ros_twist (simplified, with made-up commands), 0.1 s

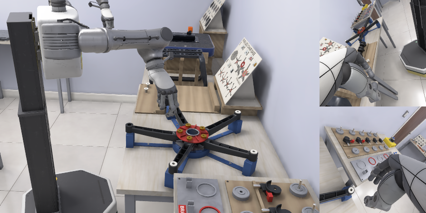R 369 -574 1095, -1 -1 -100, 17 -99 1, 38, tips 14 24 134, 26 77 136, 7 78 135, -11 44 71. L 369 583 1089, 0 -1 -100, -17 99 -1, 4, tips 17 -36 122, 19 -66 124, 7 -47 80, -11 -43 71. Base. Camera 4 -1502 1620, 30 83 -46, 94 -33 4

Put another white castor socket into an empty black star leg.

right_twist: {linear: {x: -0.009, y: -0.012, z: -0.003}, angular: {x: 0.00, y: 0.00, z: 0.00}}
right_gripper: {position: 0.038}
right_thumb: {thumb_x: 0.000, thumb_y: 0.000, thumb_z: 0.000}
right_index: {index_x: 0.000, index_y: 0.000, index_z: 0.000}
right_middle: {middle_x: 0.000, middle_y: 0.000, middle_z: 0.000}
right_ring: {ring_x: 0.000, ring_y: 0.000, ring_z: 0.000}
left_twist: {linear: {x: -0.009, y: -0.012, z: 0.009}, angular: {x: 0.00, y: 0.00, z: 0.00}}
left_gripper: {position: 0.004}
left_thumb: {thumb_x: 0.000, thumb_y: 0.000, thumb_z: 0.000}
left_index: {index_x: 0.000, index_y: 0.000, index_z: 0.000}
left_middle: {middle_x: 0.000, middle_y: 0.000, middle_z: 0.000}
left_ring: {ring_x: 0.000, ring_y: 0.000, ring_z: 0.000}
cmd_vel: {linear: {x: -0.204, y: -0.141}, angular: {z: -0.49}}
